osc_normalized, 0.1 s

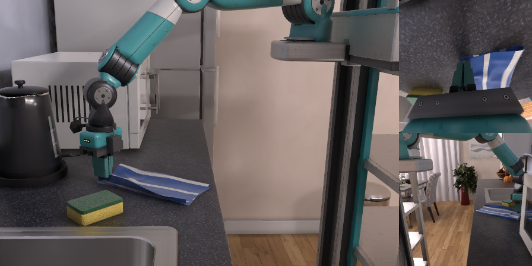R 757 103 31, 1 0 -100, -51 -86 0, 2. Camera 566 1057 369, -4 -97 -25, -100 4 1

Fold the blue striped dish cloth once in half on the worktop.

[0.004, 0.005, -0.015, 0.000, 0.000, 0.000, 1.00]
